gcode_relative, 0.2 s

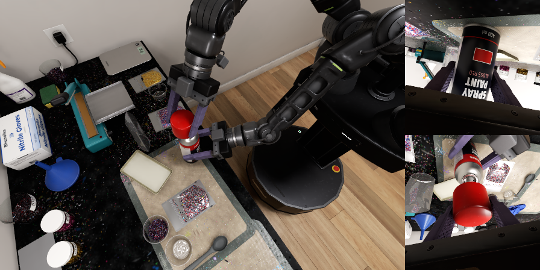R 663 -184 229, 46 20 -87, -40 92 0, 65. L 656 -189 74, 81 -45 -37, 49 87 0, 65. Camera 751 80 672, -24 -42 -88, -86 51 -1

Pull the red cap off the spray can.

T1 G91 G1 X32.5 Y-0.7 Z-0.8 A0.1 B0.1 C-3.4 S55.0
T2 G91 G1 X-0.1 Y-0.2 Z-0.4 A0.1 B-0.3 C0.0 S103.3
